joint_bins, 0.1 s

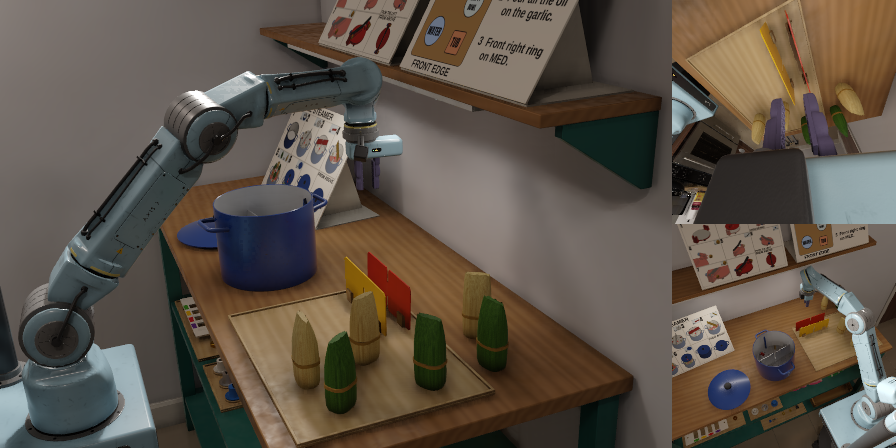R joints 3 38 23 57 -47 106 -98, 652 80 262, 0 0 -100, 99 -17 0, 20. Torso joints 481. Camera 129 -1221 706, 31 88 -35, 93 -35 -5

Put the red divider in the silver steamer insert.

133 131 131 139 133 110 127 71 128
